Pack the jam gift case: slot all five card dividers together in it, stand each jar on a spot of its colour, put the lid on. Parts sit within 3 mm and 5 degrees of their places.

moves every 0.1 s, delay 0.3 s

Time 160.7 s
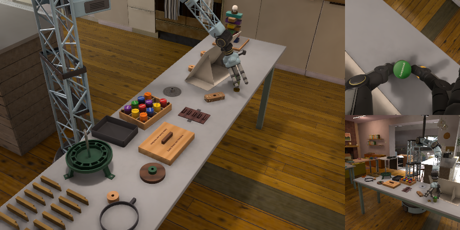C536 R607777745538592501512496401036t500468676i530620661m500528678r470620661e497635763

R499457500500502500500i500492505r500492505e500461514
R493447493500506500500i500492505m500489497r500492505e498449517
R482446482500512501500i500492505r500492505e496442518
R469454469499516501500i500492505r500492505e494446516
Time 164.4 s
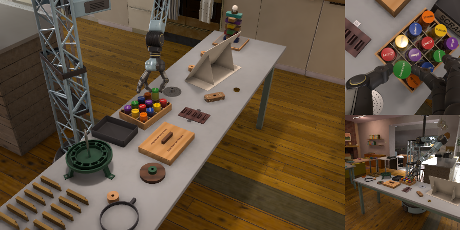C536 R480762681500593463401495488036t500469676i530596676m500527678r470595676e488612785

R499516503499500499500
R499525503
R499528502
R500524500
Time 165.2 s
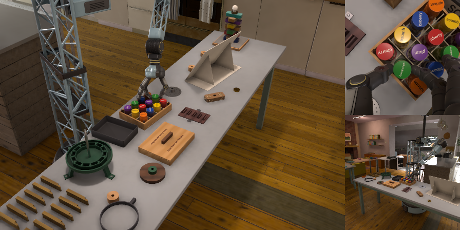C536 R480774682501592462401496488036t500469676i530596676m500527678r470595676e487625786

R500500500
Rt500506499i500499500m500492498
R500500500500499500500t500502499i500499500m500497499
R500500500500498500500t500499500i500501500m500501500
Ri500501500
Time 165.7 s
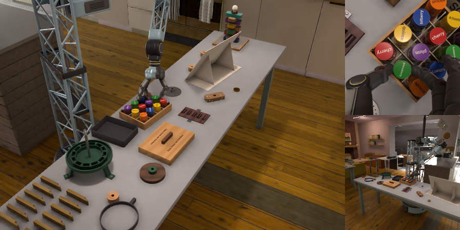C536 R480775682501592462401496488036t500469676i530596676m500527678r470595676e486626786

Rt500499500
Rt500498500m500501500
R500498500t500496500m500503500
R500491500500501500500t500493500i500509495m500508500r500510495
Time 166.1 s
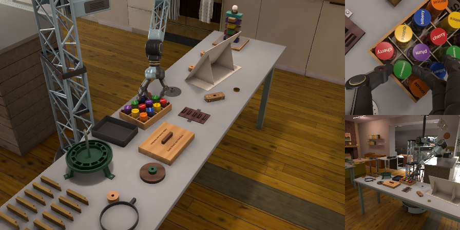C536 R480775682502592462401496486039t500468676i530596676m500529678r470595676e486627787

R500483499i500516491r500517491
R499480496501494500500t500497500i500520487m500504500r500520487
R498482493502486500500i500518487r500518487
R497488491503478501500i500513490r500512490
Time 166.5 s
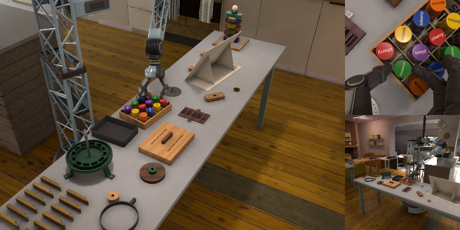C536 R480773682502592462401496487048t500463676i530600674m500534678r470600674e486625787

R499492491504473501500i500509493r500509493
R499496491505471502500
R498496491505471503500i500502498
R498496491504470503500
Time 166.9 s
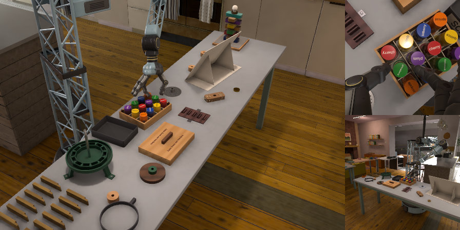C536 R480766679509594466406496465052t500461676i530621660m500537678r470621660e481629793

R499496491503470503500
R499496492503471503500
R499496492503471503500e491537490
R499496492503471504500e500526485
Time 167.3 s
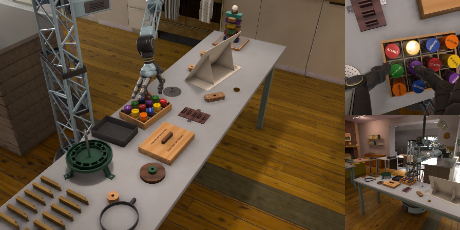C536 R479764675517596478433495426052t500461676i530624657m500537678r470624657e473650796

R499496492502471505500e510512479
R499496492502471505500e519498476
R499497491501471505500e515502478
R499496491501472505500e515499480
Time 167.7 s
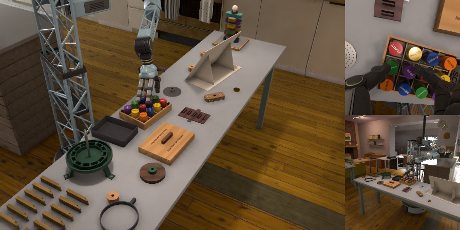C536 R479763673518598489469495405052t500461676i530624657m500537678r470624657e472660791

R499496492500472505500e510503483
R501495492500471504500e512497483
R500497492499471505500e507501488
R500496493498471505500e508496489
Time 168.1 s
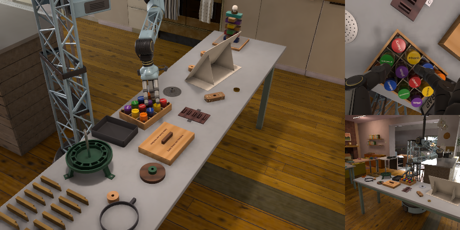C536 R479761669514599497510495401052t500461676i530624657m500537678r470624657e478661783

R499497493498471505500e504500493
R499496492497471504500e506496493
R499497491497471504500e502501496
R499497490497475503500e506496493
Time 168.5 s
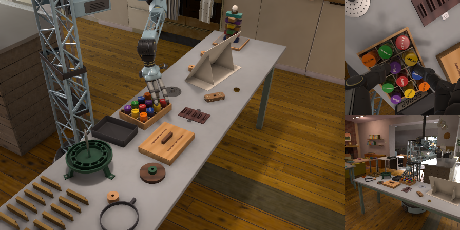C536 R478760667509600499545495411052t500461676i530624657m500537678r470624657e480660780

R499498490497480503500e505497492
R500499492498488501500
hold
hold
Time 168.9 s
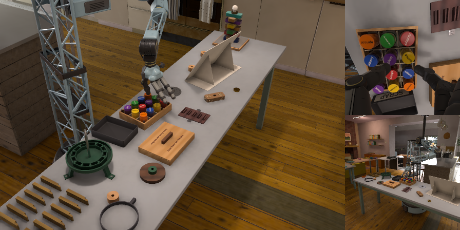C536 R478758663505600498575495434052t500461676i530624657m500537678r470624657e482660777

hold
R502501491t500503500m500496500
R505502481t500505500m500495500
R509504468500499500500m500495500e517499465
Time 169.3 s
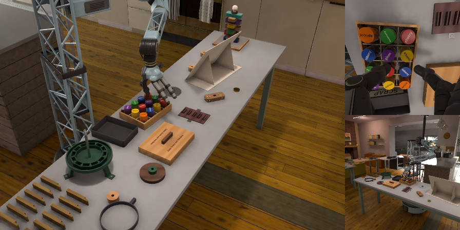C536 R478758662505600497580494440052t500461676i530624657m500537678r470624657e483660776

R511506461t500505500m500495500e522494456
R513506455500498500500t500505500m500495500e522495451
R513506454500498500500t500501500m500498500e519495449
R513506453500498500500t500504499i500498502m500494498r500498502e519490447
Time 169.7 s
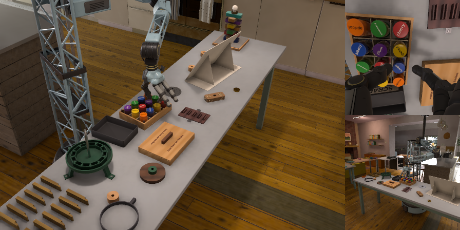C536 R481760653505600497580494441044t500465676i530624657m500532678r470624657e487660769

R514506451499498500500t500502500i500501500m500499500r500500499e516491447
R514506450499498500500i500500501m500497500r500500499e513492447
R514506450499498500500t500504499i500496503m500494499r500498502e511489445
R515506449500498499500t500500501i500500499m500501500r500505496e507491444
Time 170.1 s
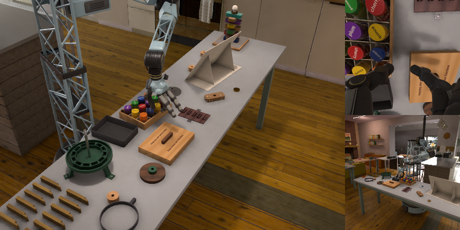C536 R487763631504600498582495443034t500469675i530624657m500526677r470624658e497656742

R515508448499497499500i500502498r500505496e506486441
R514510449499497500500t500499501m500504501e503487442
R513509457e500490451
R509507468e499489462
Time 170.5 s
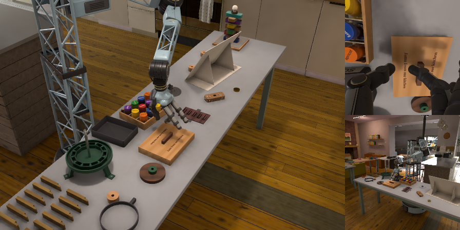C536 R493765613504600498584496446031t500471676i530622658m500525677r470622659e500653724

R505504483e500489477
hold
hold
hold
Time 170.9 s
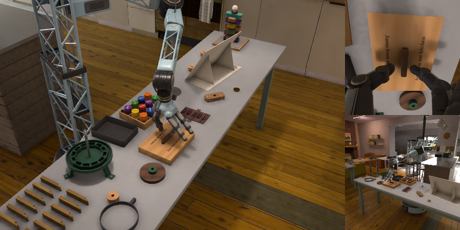C536 R497769596504600498585496447034t500470676i530625656m500527678r470625657e501647701

R501505500
R503511499
R503516500500499499500e498502491
R502518500e499495487
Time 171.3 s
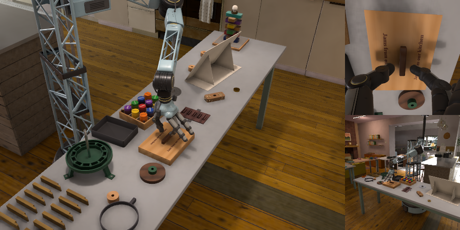C536 R498769596504600497585495448034t500470676i530625656m500527678r470625657e501647701

R501516500e499496488
R500511500
R500505500
hold
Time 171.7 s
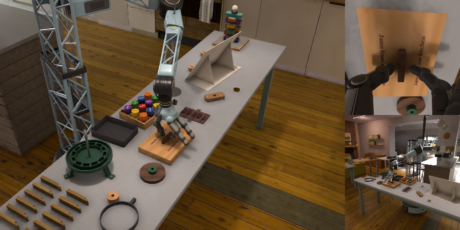C536 R499776596505600498585494448034t500470676i530625656m500527678r470625657e501647698

hold
R499501500t500502500m500498500
Rt500506500m500495500
hold
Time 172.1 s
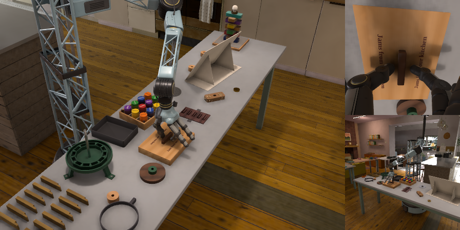C536 R499777596505600498585495448034t500470676i530625656m500527678r470625657e500647696

Rt500505500m500495500
Rt500506500m500495500
Rt500505500m500495500
Rt500505500m500499500
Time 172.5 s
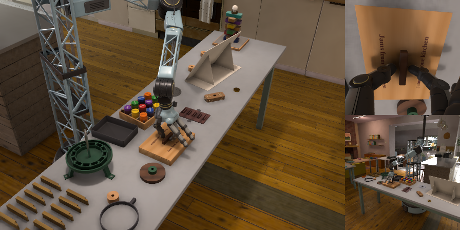C536 R499777596505600498585495448025t500475676i530625656m500523678r470625657e500647696

Rt500505500m500501500
Rt500505500
Rt500505500
Rt500505500
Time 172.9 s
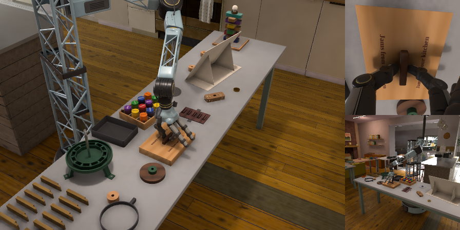C536 R499777596505600498585495448018t500480676i530625656m500521678r470625657e500647696

Rt500505500
Rt500503499i500499501m500493498r500499500
Rt500509496i500495505m500480493r500496503
Rt500516492i500493506m500470487r500493506
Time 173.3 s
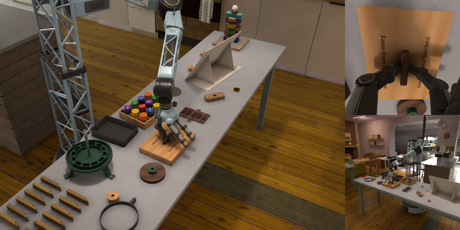C536 R498778596505600497585495448015t500485676i530625656m500523679r470625657e500647696

Rt500518490i500493506m500469485r500492506
R500499500t500519491i500492506m500469486r500492506
R500492500i500492506m500469486r500492506
R500482500i500492506r500492505
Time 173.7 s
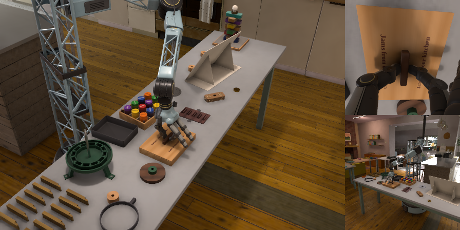C536 R499778596505600497585495448011t500486676i530620661m500520678r470620661e500647696

R500467500i500492505r500492505
R499457502i500492505r500492505e509473511
R496452510500501500500i500493504r500492505e510470520
R491456521500502501500i500492504r500492505e509472525
